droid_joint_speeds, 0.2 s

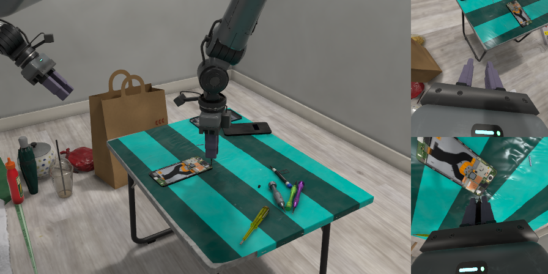R joints 0 90 -62 116 -30 -23 -163, 172 -459 53, 0 0 -100, 100 -9 0, 13. L joints 44 41 -87 113 -34 -16 -134, 319 -19 137, 3 -69 -72, -100 -4 0, 29. Torso joints 159. Base. Camera -843 -553 637, 88 10 -47, 11 -99 0

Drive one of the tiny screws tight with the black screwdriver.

[0.00, -0.02, 0.00, -0.03, 0.01, 0.00, -0.02, 1.00, 0.00, 0.00, 0.00, 0.00, 0.00, 0.00, 0.00, 0.69, 0.000, 0.000, 0.000, 0.00]
